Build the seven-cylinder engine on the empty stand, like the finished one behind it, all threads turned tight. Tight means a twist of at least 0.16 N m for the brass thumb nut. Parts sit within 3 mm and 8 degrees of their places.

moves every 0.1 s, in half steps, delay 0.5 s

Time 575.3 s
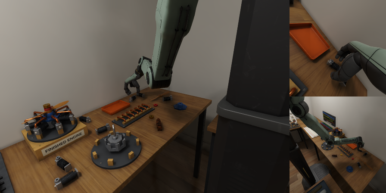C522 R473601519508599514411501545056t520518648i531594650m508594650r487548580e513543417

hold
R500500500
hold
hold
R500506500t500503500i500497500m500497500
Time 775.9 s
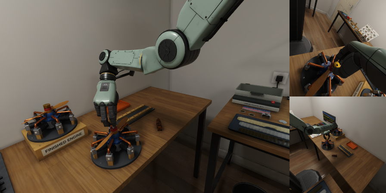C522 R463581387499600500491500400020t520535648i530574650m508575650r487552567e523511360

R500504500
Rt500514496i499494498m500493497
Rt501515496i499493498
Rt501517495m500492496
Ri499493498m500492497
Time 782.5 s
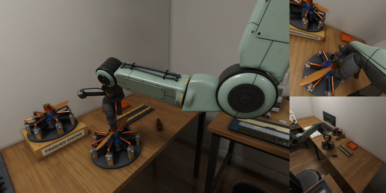C522 R463585387503600493466507594035t519529649i531583650m508583649r487548580e551530326

R500500500500444500500
R500500500498444500500
R500500500498440500500
R500500500500438500500
R500500500500438500500
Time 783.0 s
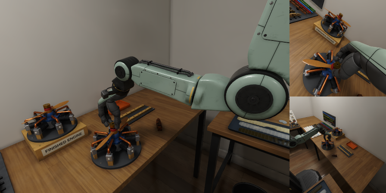C522 R463585387506600496420507560035t519529649i531583650m508583649r487548580e557531326

R502500498498434500500
R502500498500430500500
R500500500500426498500
R500500500500422498500
R502500500498418498500
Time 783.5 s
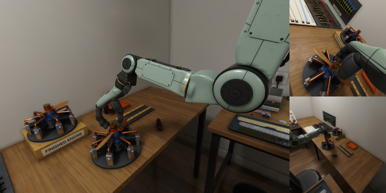C522 R463585387507600500400507507035t519529649i531583650m508583649r487548580e554530331

R502500500498414498500
R502498500500412498500
R502500500500412498500
R502500500500412498500
R502500500500412498500
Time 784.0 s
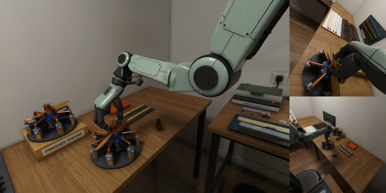C522 R463585387505600505420507441035t519529649i531583650m508583649r487548580e543525343

R502498500500412498500
R502498500502412498500
R502500500502420498500
R502500500502434498500
R500498500502450498500
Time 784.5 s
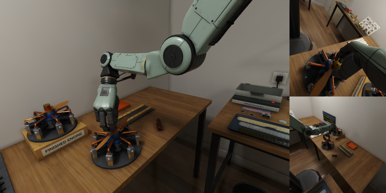C522 R463585387500600507491507401035t519529649i531583650m508583649r487548580e526514357

R500498500502466498500
R500500500502482498500
R502502500500492498500
hold
hold
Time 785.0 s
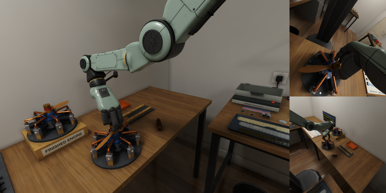C522 R463585387495600505560507420035t519529649i531583650m508583649r487548580e513505358

hold
R498500500502502500500t500503500i500498500m500498500
R498500502502504500500t500505500i500496500m500496500
R500500500500506500500i500496500
R500500500500506500500t500504500i500496500m500496500
R500500500500504500500t500499500i500496500m500496500
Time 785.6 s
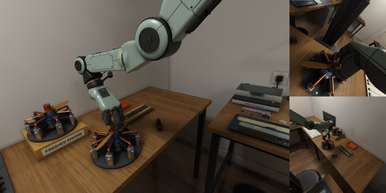C522 R464585387495600505570507429035t519529649i531583650m508583649r487548580e510503357

R500500500500506500500i500496500m500496500
R502500500500510500500i500495500m500496500
R500500500500518500500t500501500i499500500m500501500
R500500500500536500500t501508499i499498499m500498499r500500499
R500500500500552502500t501514497i499495498m500495498r500500496
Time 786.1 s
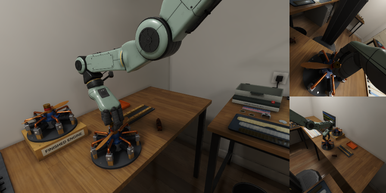C522 R463585387496600506567507426026t519533649i531578650m508578649r487548580e510503357

R500500500500568502500t502518495i499492497m500492497
R498500500498582500500r500500496
R498500498498588500500i499492498m499491497r500500497
R498500498500588502500r500500497
R498500498500588502500r500501497
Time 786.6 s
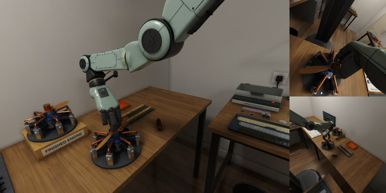C522 R463585387497600507548507413023t519534649i531575650m508576650r487548579e512504358

R498500500500588502500r500501497
R498500500500588502500
R498500500500588500500t501517496r500501497
R498500500502584500500
R498500500502580500500
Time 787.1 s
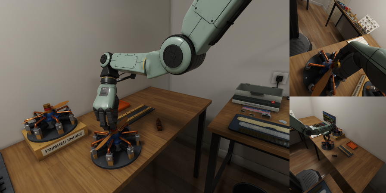C522 R463585387502600507472507404021t519535648i531574649m508575650r487548573e526514357

R498500500500576502500t502517495r500501498
R498500502500572502500
R498500502502568500500
R498500500502564500500
R498500500502560500500
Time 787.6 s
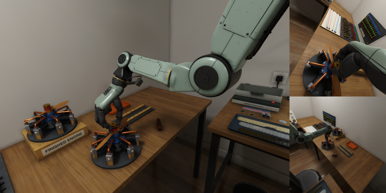C522 R463585387507600503410508457021t519534649i531573649m508575650r487550569e543525343

R498500502500558500500
R500500502500558500500
R500500502500558500500
R498500502500558500500
R500500502502558500500
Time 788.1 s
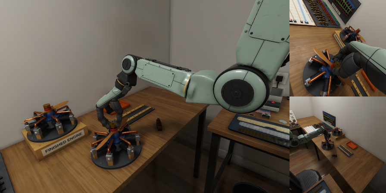C522 R463585387507600499403507522020t519534648i531573649m508575650r487551567e554530331

R500500502502558500500
R500500502500558500500
R500500502500560498500
R500500502500562498500
R500500502500566500500
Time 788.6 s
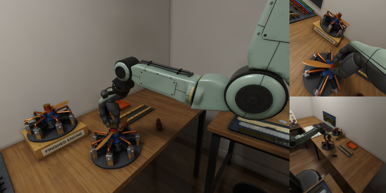C522 R463585387505600495429507570020t519534648i531573649m508575650r487551567e557531326

R500500502498570500500
R500500502498574498500
R500500500500578498500
R502500500500580498500
R502500500498582498500
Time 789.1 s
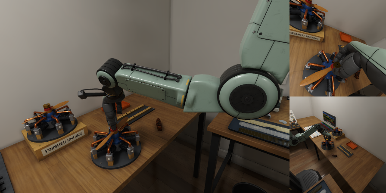C522 R463585387501600494479506598020t519534648i531573649m508575650r487551567e552530326

R502500500498584498500
R502500500498586498500
R500500500496576498500
R500500500496562498500
R502498500498546500500
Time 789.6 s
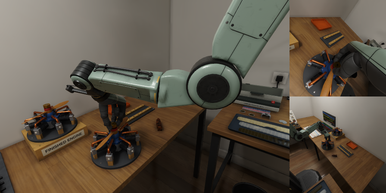C522 R463585387495600495550506587020t518534648i531573649m508575650r487551567e536526330

R500498500498530500500
R500500500498516500500t505517495m500491496r500501500
R500500500498506500500
hold
hold
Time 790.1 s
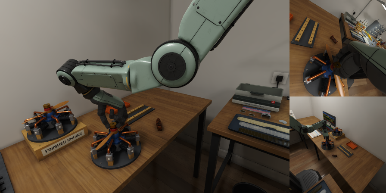C522 R463585387493600499594507535020t518535648i531573649m508575650r487551567e519516339

Rt502512497i499495498m500493497
R500500500498496500500t501503499i500499499m500498499
Rt500499500i500501500m500501500
R500500502498494500500
R500500502498488500500t500499500m500501500
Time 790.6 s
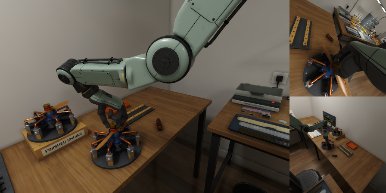C522 R463585387493600500597507525020t519535648i531573649m508575649r487552567e516514341

R500500500498482500500i500501500
R502500498500466500500t500497500i500503500m500503500
R500500500500448500500t500495500i500507500m500506500r500498504
R500500498500432500500t500495500m500506500r500498506
R500500500500422500500t500498500m500503500r500499506
R500500500500416500500t500501500i500502500r500499507
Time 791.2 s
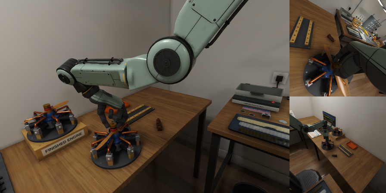C522 R463585388493600499595507530024t519533648i531575650m508577650r487552567e517514340

R500500500502416500500r500499506
R500502500502418502500r500499505
R498502500500420502500
R498500498500424500500
R500500498500428500500
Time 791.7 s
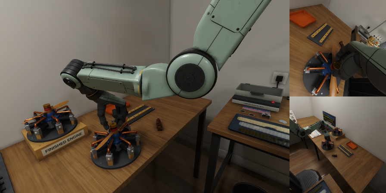C522 R463585387495600494567507574036t519528648i531582650m508583650r487550573e528522333

R500502500500434502500
R500502500500438502500
R498500498500440502500
R498500498498440502500
R500500500498442502500
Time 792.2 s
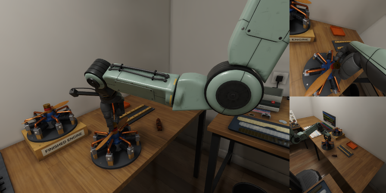C522 R463585387501600493495507600035t519529648i531583650m508583650r487549579e547529327

R500500500500444502500
R500500500500444500500
R500500500500442500500
R500500500500442500500
R500502498498440500500
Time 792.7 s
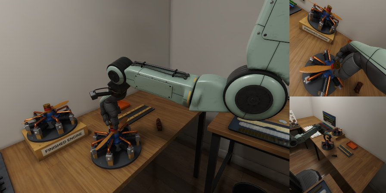C522 R463585387505600495438507578035t519529648i531583650m508583650r487549579e556531325

R500500498498438500500
R500500500500438500500
R500500500500434498500
R502500500500430498500
R502500500498426500500
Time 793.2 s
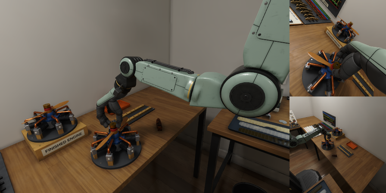C522 R463585387507600499406507534035t519529648i531583650m508583650r487549579e556530328

R502500498498422498500
R500500500500418498500
R500500500500414498500
R502500498498412498500
R502500498500412498500
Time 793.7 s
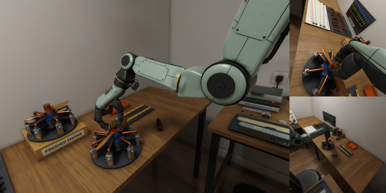C522 R463585387507600503404507472035t519529648i531583650m508583650r487549579e548527338

R502498500500412498500
R502498500500410498500
R502500500500410498500
R502500500502412496500
R502498500502422496500
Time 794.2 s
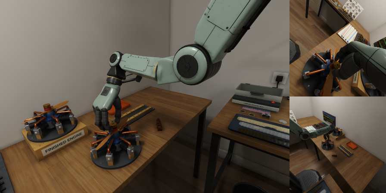C522 R463585387502600507453507412035t519529648i531583650m508583650r487549579e533518353

R502498500502436498500
R502498502502454498500
R502500500502470498500
R500500500502484498500
hold
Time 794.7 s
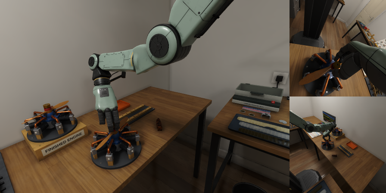C522 R463585387496600506535507407035t519529648i531583650m508583650r487549579e516506359

hold
R500500500500500500500i500501500
R502500500500502500500t500503500i500497500m500496500
R502502500500504500500t500504500i500496500m500495500
R500502500500504500500t500504500m500495500
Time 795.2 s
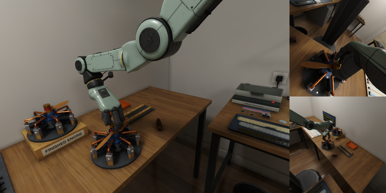C522 R463585387495600505569507428035t519529648i531583650m508583650r487549579e510503357

R500500500500504500500t500504500i500496500m500495500
R500500500500504500500i500496500m500495500
R502500500500506500500t500499500i500496500m500495500
R502500500500512500500i500496500m501500500
R500500500500518500500i500496500m500501499
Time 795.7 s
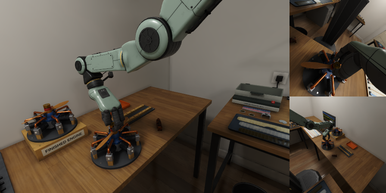C522 R463585387495600505568507427028t519532648i531580650m508579650r487549579e510503357

R498500500500534500500i500498500
R500500500500552500500t501507499i499498499m500495499r500500499
R500500500500570502500t501512497i498496498m500492498r500500496
R498500500500582502500t502517496i498493498m500491498
R498500500498586502500t502517496i498492498m499491497r500500496
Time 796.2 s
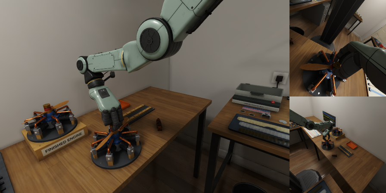C522 R463585387496600506562507422024t519532649i531575650m508575650r487549579e511504357

R498500500498588502500r500500497
R498500500500588502500r500500497
R498502500500588500500r500501497
R498502500500588500500
R498500500502588502500r500501497
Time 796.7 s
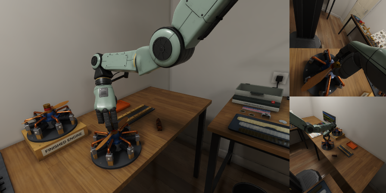C522 R463585387500600507505507400021t519534648i531574650m508574650r487549576e519509359

R500500500502584502500
R500500500500580500500i499492497r500501497
R498502500500576500500
R500502500502572500500
R500500500502568500500
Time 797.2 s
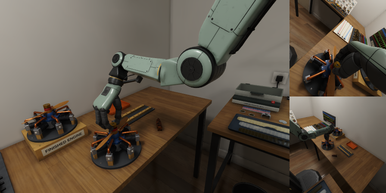C522 R463585387506600505429507430021t519534649i530574650m508574650r487550571e537521350

R500500500500564500500
R500500500500560500500
R500502502502560500500
R500502500502558500500
R500500500502556498500t500517495m500492496r500501499
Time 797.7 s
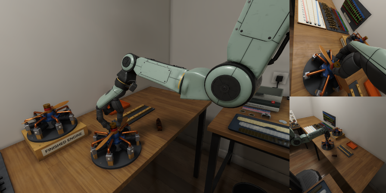C522 R463585387507600500400507497021t519534649i530574650m508574650r487551568e551529335

R500500500500556498500
R500500500500558500500
R500500502500558500500
R500500502500558500500
R500500500500560498500
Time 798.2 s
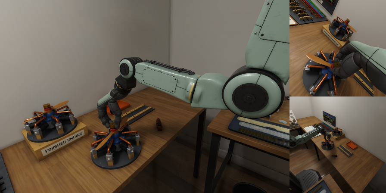C522 R463585387505600496415507553021t519534649i531574649m508574650r487551568e557531327

R500500500500562498500
R502500502500566500500
R502500500500570500500
R500500500500574498500
R502500500500576498500
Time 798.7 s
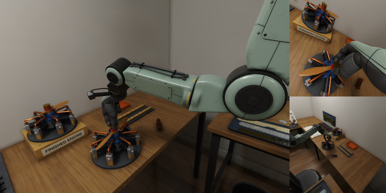C522 R463585387502600493456507590021t518534648i531574649m508574649r487552567e555531325

R502500500500580498500
R502500500498584500500t503516495i499493498m499491496
R502500500498584500500
R502500500498582498500
R500500500498574498500
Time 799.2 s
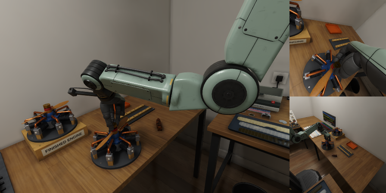C522 R463585387498600494521507597021t518534648i531574649m508574649r487552567e544528328

R500500500498562500500
R502500500498546500500
R500500500498530500500
R500498500498516500500t501514497i499495499m500493498
Rt501512498m500494498
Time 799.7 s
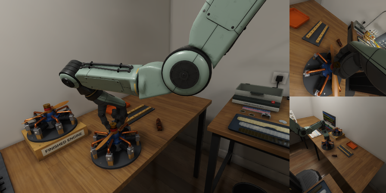C522 R463585387494600497584507554020t519534648i531574649m507573649r487552567e524520335

R500500500t500511498i500496499
hold
hold
Rt500505499i499498500m500497499
R500500500500498500500t501500500i499500500m500501500
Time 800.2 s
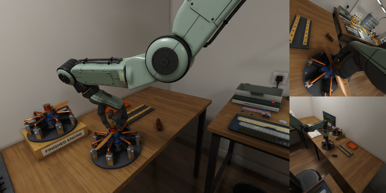C522 R463585387494600498597507524021t519534648i531574650m507574649r487552567e516514341

R500500500500496500500t500499500i500501500
R500500500500494500500m500501500
R500500500500490500500t500499500i500501500m500501500
R500500500500486500500t500499500i500502500m500502500
R500500500500472500500t500495500i500506500m500506500r500499501
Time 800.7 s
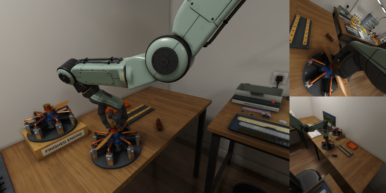C522 R463585387493600498597507525022t519534649i531575650m507574650r487552567e516513341

R500500500500456500500i500506500m500507500r500498506
R500500500502438502500t500498500r500496508
R498500500502424502500m501502500r500497508
R500500500500418500500t501501500r500499506
R500500500500416500500r500501504
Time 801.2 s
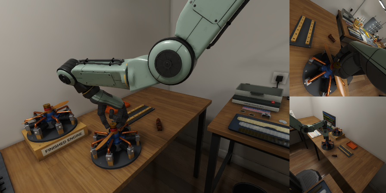C522 R463585387494600497594507535026t519532649i531577650m507577650r487552567e517515340

R498500500502418502500r500501503
R498500500502420502500
R498500500500422502500
R500500500500426502500
R500500500500430502500
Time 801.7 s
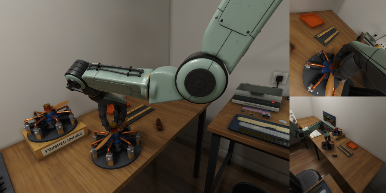C522 R463585387497600493552507585035t519529649i531583650m508583650r487548577e531523332

R498500500500436502500
R498500500500440502500
R500502498500440502500
R500500498500442502500
R500500500500444500500
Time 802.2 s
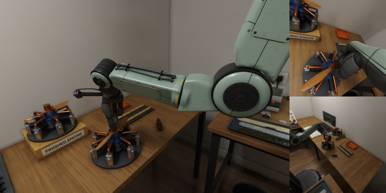C522 R463585387502600493480507598035t520529649i531583650m508583650r487549580e549529326

R500500500500444500500
R500500500498442500500
R498500500498442500500
R500500500500442500500
R502500500500440500500
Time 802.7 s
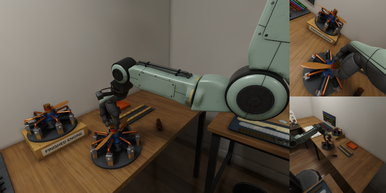C522 R463585387505600495429507570035t520529649i531583650m508583650r487549580e557531325

R500500500500438500500
R500500498498434500500
R500500498498432500500
R500500500500428500500
R502500500500422500500
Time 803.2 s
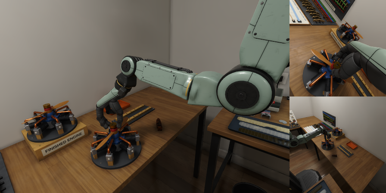C522 R463585387507600499403507522035t520529649i531583650m508583650r487549580e555530329

R502500500500420498500
R502500500500416498500
R502500500498412498500
R502500500500412498500
R502500500500412498500
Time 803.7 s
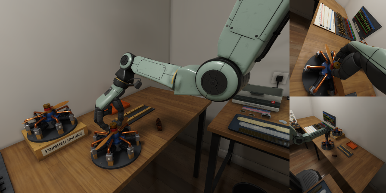C522 R463585387506600504410507457035t520529649i531583650m508583650r487549580e547527340

R502500500500412498500
R502498500500412498500
R502498500502410496500
R502498500502416496500
R500500500502430498500
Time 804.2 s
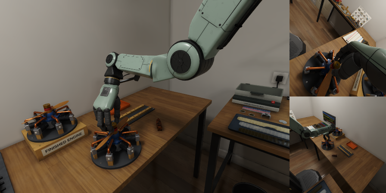C522 R463585387501600507471507405035t520529649i531583650m508583650r487549580e531517354

R502500500502446498500
R502498500502464498500
R500500500502478498500
R500500500
R500500500500498500500
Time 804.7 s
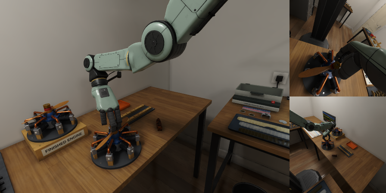C522 R463585387496600505549507413035t520529649i531583650m508583650r487549580e514505359

hold
hold
R500500500500502500500t500503500i500497500m500498500
R500500500500504500500t500505500i500494500m500495500
R500500500500506500500t500505500
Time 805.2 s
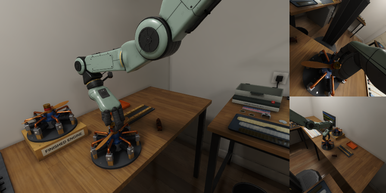C522 R463585387495600505570507428035t520529649i531583650m508583650r487549580e510503357

R500500500500506500500t500505500i500494500m500495500
R502500500500504500500t500499500i500494500m500495500
R502500500500504500500t500499500i500494500m500495500
R500500500500510500500t500504499i499498499m500499499
R498500500500520500500t501513497i499497498m500498498r500500498
